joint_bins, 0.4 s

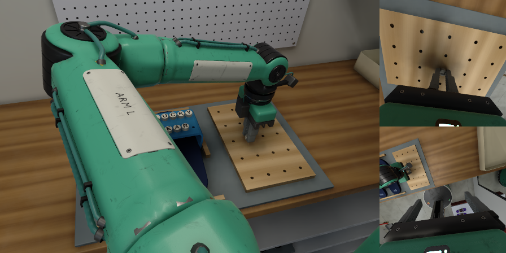R joints 124 42 -90 105 -59 105 -113, 489 -186 399, 0 0 -100, 0 -100 0, 110. L joints 93 24 -106 97 91 -75 -11, 570 57 37, 0 0 -100, -99 -10 0, 15. Torso joints 593. Camera 75 304 565, 71 -13 -69, -15 -99 3

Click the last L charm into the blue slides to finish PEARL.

128 128 128 128 128 128 128 255 139 141 136 137 137 117 123 1 128
